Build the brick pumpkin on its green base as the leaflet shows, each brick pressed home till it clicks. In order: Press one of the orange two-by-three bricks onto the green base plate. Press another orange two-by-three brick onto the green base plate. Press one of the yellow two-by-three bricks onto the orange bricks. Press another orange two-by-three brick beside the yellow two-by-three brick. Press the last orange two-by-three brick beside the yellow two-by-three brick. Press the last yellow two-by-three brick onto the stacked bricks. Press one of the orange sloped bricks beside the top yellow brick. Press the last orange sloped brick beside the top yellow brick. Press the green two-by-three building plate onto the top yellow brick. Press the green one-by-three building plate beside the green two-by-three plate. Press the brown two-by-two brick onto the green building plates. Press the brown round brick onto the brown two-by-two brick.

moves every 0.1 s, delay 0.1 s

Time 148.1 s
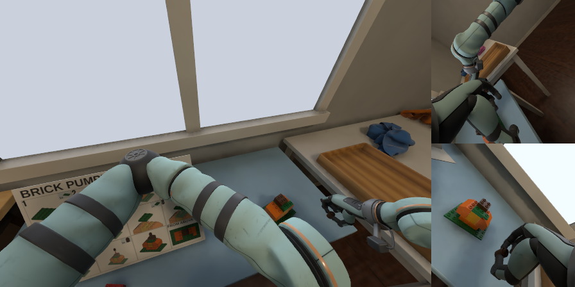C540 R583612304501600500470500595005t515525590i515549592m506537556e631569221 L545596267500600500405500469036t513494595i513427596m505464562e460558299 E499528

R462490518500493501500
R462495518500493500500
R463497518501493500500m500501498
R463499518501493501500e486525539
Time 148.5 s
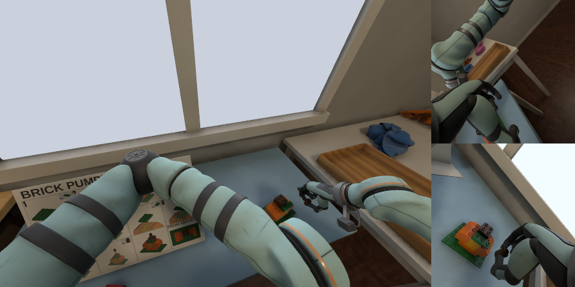C540 R567610312501600500460501592005t515525590i515549592m506537554e629570240 L545597267500600500405500469036t513494595i513427596m505464562e460558299 E499528

R462501518500493501500e481529540
R467505515500493501500
R480510508501494500500
R491509502501496500500
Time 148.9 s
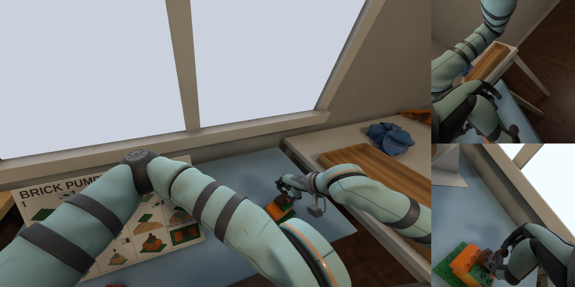C540 R554613318500600500451500587006t515525590i515549592m506538553e623580252 L545596266500600500405500469036t513494595i513427596m505464562e460558298 E499528

R497504499
R499500499
hold
hold
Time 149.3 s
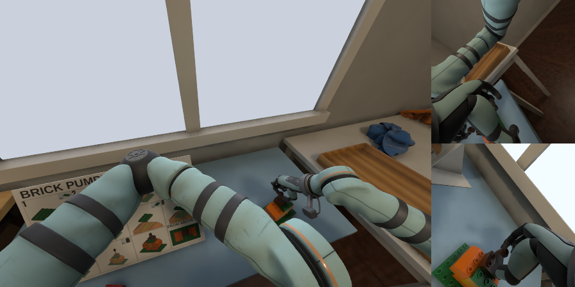C540 R553614319500600500450500586006t515525590i515549592m506538553e622581252 L545596266500600500405500469036t513494595i513427596m505464562e460558299 E499528

R498501499502501500500
R498503499504501500500
R499503499
R499502499
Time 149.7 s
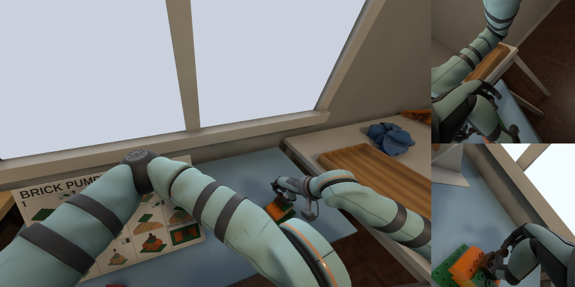C540 R553616319500600503450497587006t515525590i515549592m506538553e622583251 L545596266500600500405500469036t513494595i513427596m505464562e460558299 E499528

R499503499501500500500
R499503499
R499502499
R499502499
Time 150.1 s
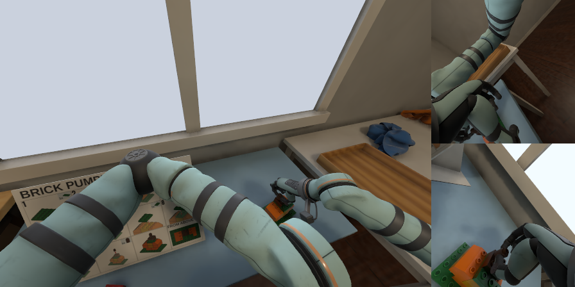C540 R553617319500600504450496587005t515525590i515549592m506538553e621584250 L545596266500600500405500469036t513494595i513427596m505464562e460558299 E499528

R499503499
R499503499
hold
hold
R499500499
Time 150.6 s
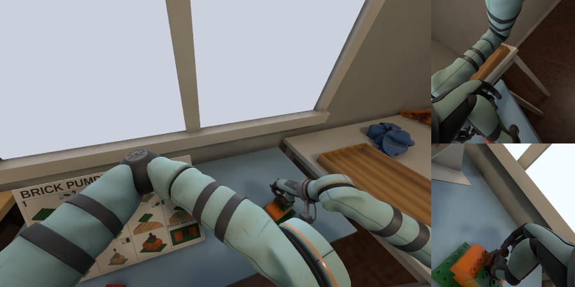C540 R553618319500600504450496587005t515525590i515549592m506538553e621585250 L545596267500600500405500469036t513494595i513427596m505464562e460558299 E499528

R499499499
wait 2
R499498499t500503499i501496498
Rt500500499i500499500
Rt500499500i500501500
Rt500498500i500502500
Rt500497500i500503499
Rt500496501i500503500
Rt499496500i499506500m500499503
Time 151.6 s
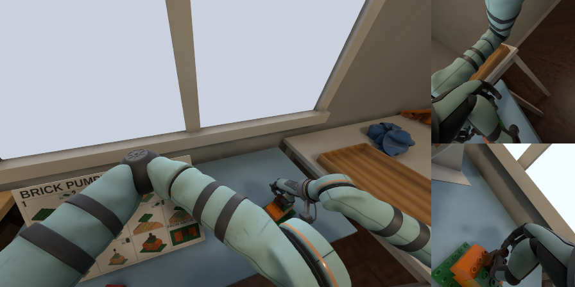C540 R553618319500600504450496587010t514522590i515552591m506538553e621585250 L545596266500600500405500469036t513494595i513427596m505464562e460558299 E499528

Rt500499500m500498506
Rm500498506
Rm500499506
Rt500501500m500500504
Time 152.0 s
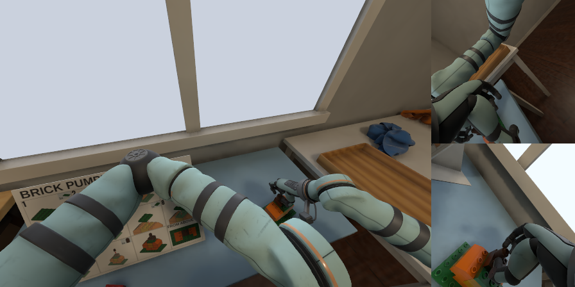C540 R553618319500600504450496587013t514521590i514557592m506536559e621585250 L545596266500600500405500469036t513494595i513427596m505464562e460558299 E499528

hold
Rm500501502
R499498499
R499492499
R499482499
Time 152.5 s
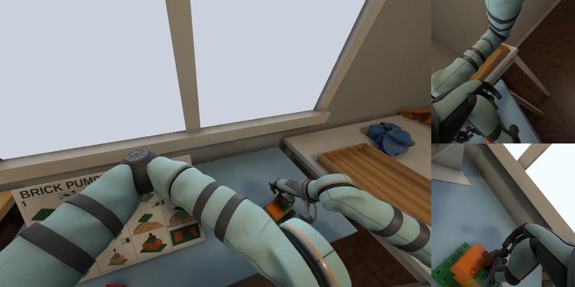C540 R553618319500600504451496587013t514521590i514557592m506537562e621584250 L545596266500600500405500469036t513494595i513427596m505464562e460558299 E499528

R499471501
R498461505499500500500
R495460515
R491468528499500500500
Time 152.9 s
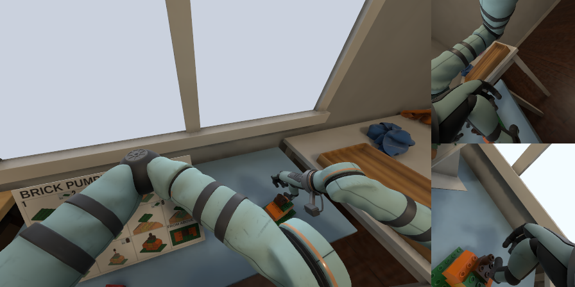C540 R553604321500600504450497587013t514521590i514557592m506537562e622575258 L545596266500600500405500469036t513494595i513427596m505464562e460558299 E499528

R488480538498500500500e479501537
R487490544
R486496545
R487498543500500500500
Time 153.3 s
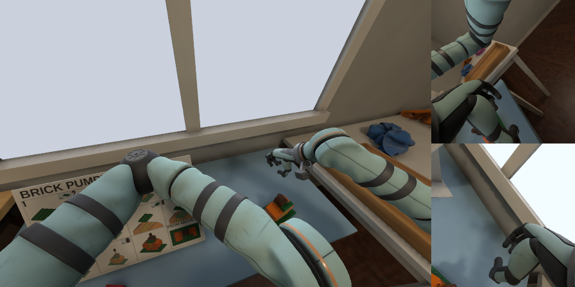C540 R548597338500600501450499587013t514521590i514557592m506537562e612575273 L545596266500600500405500469036t513494595i513427596m505464562e460558298 E499528

R489499537500500500500
R491501526500500500500
R495501515
R498500505
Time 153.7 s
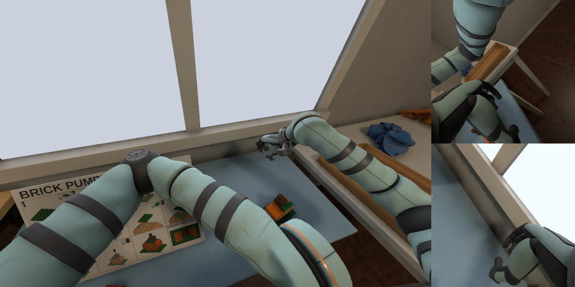C540 R544598352500600499450500587013t514521590i514557592m506537562e603575281 L545596266500600500405500469036t513494595i513427596m505464562e460557298 E499528

hold
hold
R499499499
hold
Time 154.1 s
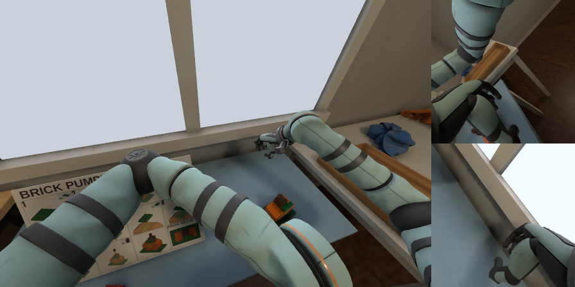C540 R544598353500600500450500587013t514521590i514557592m506537562e603576282 L545596266500600500405500469036t513494595i513427596m505464562e460558298 E499528

hold
hold
hold
hold
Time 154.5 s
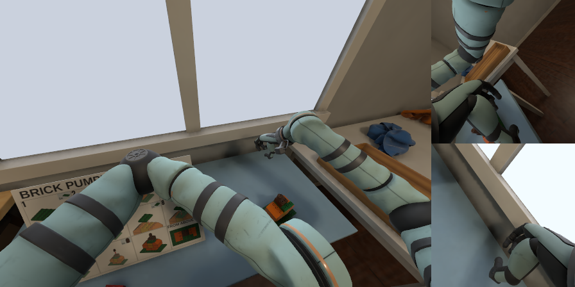C540 R544598353500600500450500587013t514521590i514557592m506537562e603576282 L545596266500600500405500469036t513494595i513427596m505464562e460558298 E499528

hold
hold
hold
hold
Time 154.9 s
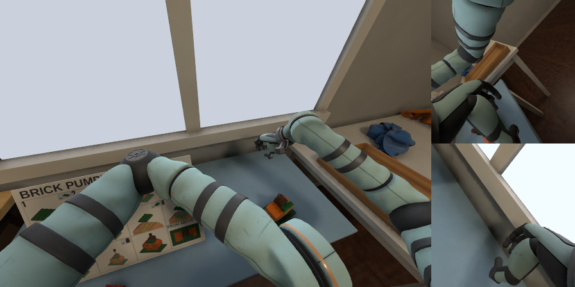C540 R544598353500600500450500587013t514521590i514557592m506537562e603576282 L545596266500600500405500469036t513494595i513427596m505464562e460558298 E499528

done
